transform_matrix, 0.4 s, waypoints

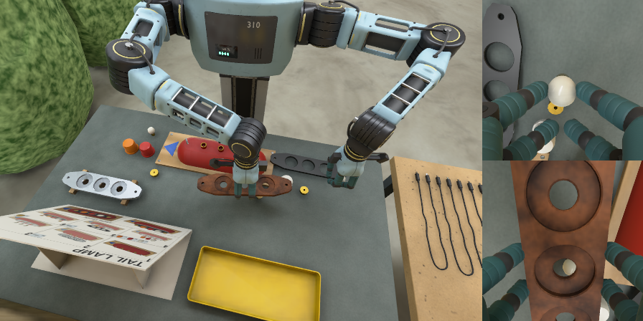R 465 52 942, 0 0 -100, -100 -8 0, 60, tips 18 -37 131, 19 40 131, -19 40 131, -19 -36 131. L 419 318 950, 0 0 -100, 100 8 0, 21, tips 19 18 132, 19 -19 132, -19 -11 130, -19 9 130. Base. Camera 776 66 1570, -53 -4 -85, -10 99 1
right matrix: 0.080 -0.997 -0.001 0.465 -0.997 -0.080 -0.002 0.052 0.002 0.001 -1.000 0.942; gripper: 0.060; thumb: 0.018 -0.037 0.131; index: 0.019 0.040 0.131; middle: -0.019 0.040 0.131; ring: -0.019 -0.036 0.131
left matrix: -0.080 0.997 -0.004 0.419 0.997 0.080 0.001 0.318 0.002 -0.004 -1.000 0.950; gripper: 0.021; thumb: 0.019 0.018 0.132; index: 0.019 -0.019 0.132; middle: -0.019 -0.011 0.130; ring: -0.019 0.009 0.130
base: 0.000 0.000 0.000

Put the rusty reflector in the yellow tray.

right matrix: 0.079 -0.997 -0.001 0.466 -0.997 -0.079 -0.003 0.053 0.003 0.001 -1.000 0.943; gripper: 0.046; thumb: 0.018 -0.025 0.129; index: 0.019 0.021 0.128; middle: -0.019 0.020 0.129; ring: -0.019 -0.017 0.128
left matrix: -0.079 0.997 -0.004 0.419 0.997 0.079 0.002 0.318 0.002 -0.004 -1.000 0.950; gripper: 0.006; thumb: 0.019 0.015 0.131; index: 0.019 -0.012 0.130
base: 0.087 0.044 0.156
